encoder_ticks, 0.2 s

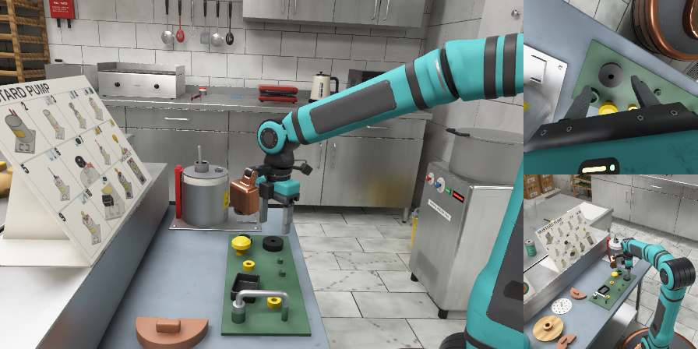R joints 60 -8 124 0 64 -80, 301 -414 74, 0 0 -100, -35 94 0, 70. Camera 666 336 469, -38 -87 -31, -92 38 5
2728,1957,3454,2045,2779,1137,70

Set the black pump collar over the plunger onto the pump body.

2729,1958,3456,2045,2775,1137,70
